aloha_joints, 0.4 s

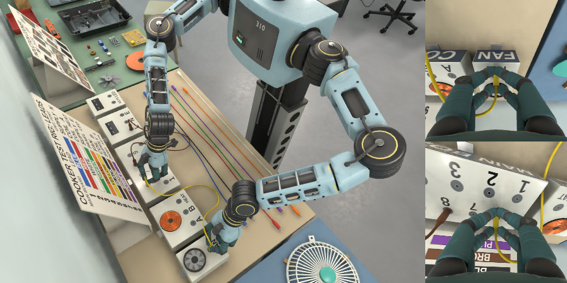R joints 78 -5 -106 59 70 -60 -32, 544 83 80, 31 8 -95, -26 97 0, 0, tips 19 -3 132, 19 8 133, -19 9 130, -19 -10 131. L joints 87 74 -116 103 -112 47 130, 483 379 81, 32 0 -95, -1 100 0, 0, tips 18 3 132, 19 -8 132, -19 -9 131, -19 9 131. Torso joints 786. Base. Camera 664 572 912, -36 -48 -80, -83 55 4
[1.515, 1.286, -2.027, 1.793, -1.948, 0.812, 2.269, 0.00, 0.018, 0.003, 0.132, 0.019, -0.008, 0.132, -0.019, -0.009, 0.131, -0.019, 0.009, 0.131, 1.357, -0.083, -1.852, 1.028, 1.227, -1.044, -0.557, 0.00, 0.019, -0.003, 0.132, 0.019, 0.008, 0.133, -0.019, 0.009, 0.130, -0.019, -0.010, 0.131, 0.786, 0.000, 0.000, 0.000]

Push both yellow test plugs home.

[1.516, 1.283, -2.025, 1.786, -1.928, 0.822, 2.254, 0.00, 0.018, 0.004, 0.130, 0.019, -0.003, 0.129, -0.019, -0.006, 0.129, -0.019, 0.006, 0.129, 1.358, -0.084, -1.845, 1.019, 1.239, -1.052, -0.572, 0.00, 0.019, -0.003, 0.130, 0.019, 0.004, 0.130, -0.019, 0.006, 0.129, -0.019, -0.008, 0.130, 0.785, 0.000, 0.000, 0.000]
